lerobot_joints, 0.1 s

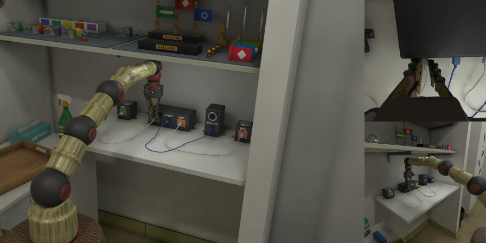R joints 10 52 5 35 0 84 -1, 843 -139 61, 6 -1 -100, -15 -99 0, 14. Torso joints 24. Base. Camera -938 -603 770, 92 16 -37, 19 -98 5
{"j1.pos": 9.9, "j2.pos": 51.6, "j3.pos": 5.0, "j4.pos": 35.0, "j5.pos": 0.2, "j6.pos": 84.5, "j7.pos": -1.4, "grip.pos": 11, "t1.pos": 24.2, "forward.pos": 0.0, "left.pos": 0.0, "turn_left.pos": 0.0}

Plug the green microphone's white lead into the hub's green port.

{"j1.pos": 9.9, "j2.pos": 51.5, "j3.pos": 4.9, "j4.pos": 35.0, "j5.pos": 0.2, "j6.pos": 84.6, "j7.pos": -1.3, "grip.pos": 19, "t1.pos": 24.2, "forward.pos": -0.1, "left.pos": 0.2, "turn_left.pos": 0.0}
